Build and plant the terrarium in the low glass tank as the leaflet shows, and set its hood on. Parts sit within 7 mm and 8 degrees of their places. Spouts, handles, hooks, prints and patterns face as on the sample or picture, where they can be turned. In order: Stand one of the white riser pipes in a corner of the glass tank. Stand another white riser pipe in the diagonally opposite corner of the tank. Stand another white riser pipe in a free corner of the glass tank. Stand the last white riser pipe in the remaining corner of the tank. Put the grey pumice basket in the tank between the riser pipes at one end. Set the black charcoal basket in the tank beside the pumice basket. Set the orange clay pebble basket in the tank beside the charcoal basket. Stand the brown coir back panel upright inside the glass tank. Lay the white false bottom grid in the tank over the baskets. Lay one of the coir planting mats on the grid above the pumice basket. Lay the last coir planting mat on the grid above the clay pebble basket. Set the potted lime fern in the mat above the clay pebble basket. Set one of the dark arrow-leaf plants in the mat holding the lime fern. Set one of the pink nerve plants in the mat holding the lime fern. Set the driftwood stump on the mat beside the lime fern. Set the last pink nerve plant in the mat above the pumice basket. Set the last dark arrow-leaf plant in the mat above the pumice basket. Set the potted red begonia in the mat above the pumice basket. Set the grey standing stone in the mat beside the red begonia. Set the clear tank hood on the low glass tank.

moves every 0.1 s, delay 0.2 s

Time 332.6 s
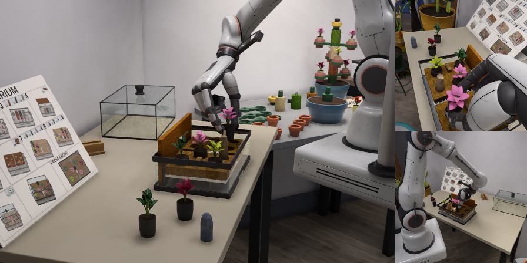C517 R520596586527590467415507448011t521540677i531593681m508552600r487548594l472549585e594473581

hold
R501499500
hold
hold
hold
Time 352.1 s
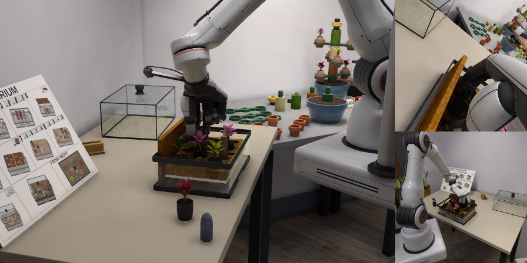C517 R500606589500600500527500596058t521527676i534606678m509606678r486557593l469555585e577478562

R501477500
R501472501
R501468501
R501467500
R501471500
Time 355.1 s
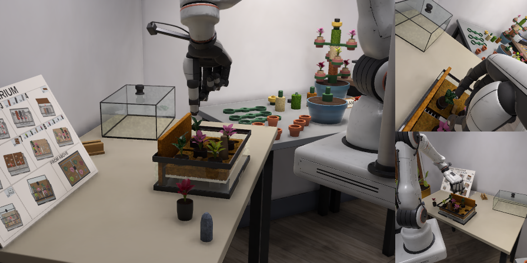C517 R500579575494600502520499598017t521535676i530599678m508546641r487548593l472549585e594472561

R505503451500490509500m500498493
R504506450499490509500m500500495
R504508451498490509500m500500495
R504511451498490509500m500501496
R504514454498491509500m500501496
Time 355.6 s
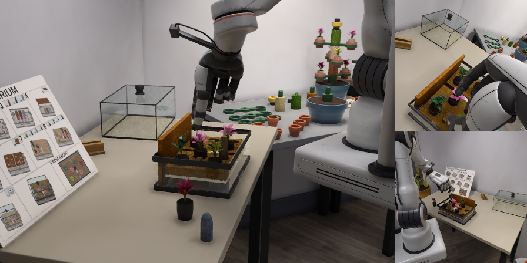C517 R501580547478597502503499600014t521534676i530599678m508540627r487548593l472549585e600471557

R503518457497491508500m500501496
R503521462497492506500m500501496
R502525470498493505500m500501496
R501527478498494504500m500501496
R501524488498496503500m500501496
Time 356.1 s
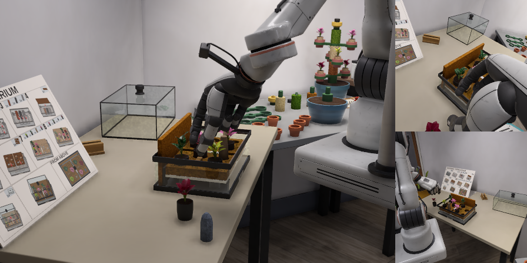C517 R501588521463593495487500599015t521534676i530599678m508542620r487548593l472549585e598472549

R502518496498498502500m500501496
R501509500m500501496
Rm500502496
Rm500502496
Rm500502496
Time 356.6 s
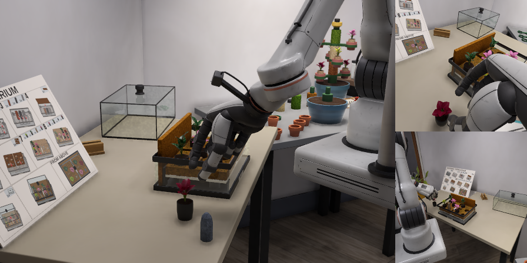C517 R502599514458590491480500598016t521534676i530599678m508543614r487548593l472549585e594475543

Rm500502496
Rm500502496
R500500501m500502496
Rm500502496
Rm500502497
Rm500502497
Rm500503497
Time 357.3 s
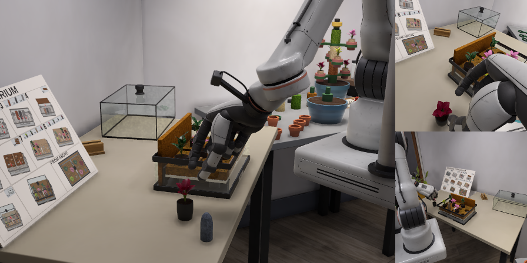C517 R501599514458591491480501598018t521534676i530599678m508549603r487548593l472549585e594475543

Rm500502498
R501504502
R501512502
R501520502
R501527501
R498527499
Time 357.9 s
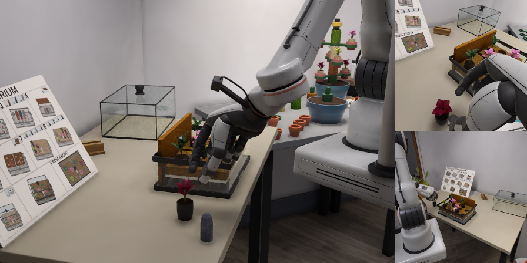C517 R501603515458590491480501598020t521534676i530599678m508552600r487548593l472549585e593475542

R492523497
R489517496
R489512496
R491507496
R493505497
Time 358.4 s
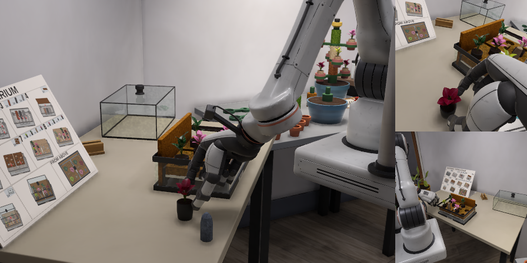C517 R498616513459591491481501598020t521534676i530599678m508552600r487548593l472549585e585481535

R495503498
R498501500
hold
hold
hold
Rt500507500i500496500
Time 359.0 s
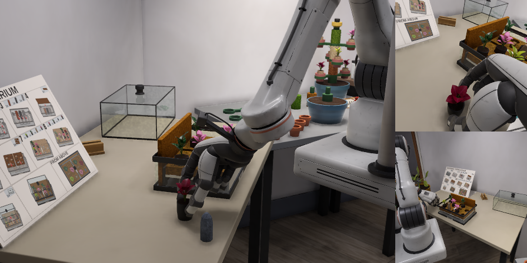C517 R495618512459591491480501598020t521534676i530599678m508552600r487548593l472549585e581483532

Ri502496501
Ri502496500
Ri501496500
Rt500502500i500496500
Rt500503500i500496500
Rt500505500
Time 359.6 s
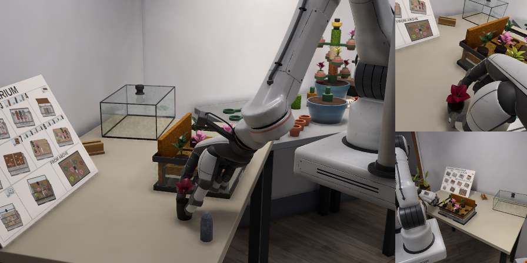C517 R495618512458591491480501598012t521540677i532595679m508552600r487548593l472549585e581483532

Rt500506500
Rt500507499
hold
hold
R500491501500499500500
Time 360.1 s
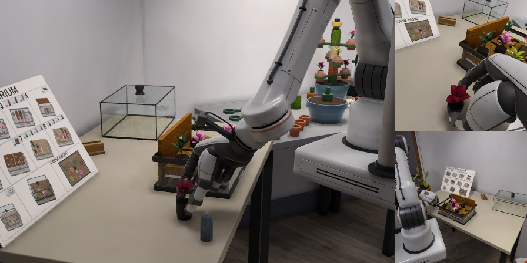C517 R495618512458590491480501598010t521542677i532595679m508552600r487548593l472549585e581483532

R500481502500498500500
R500474503499497500500
R499470505498495500500
R496464509497491499500
R494459514496489499500
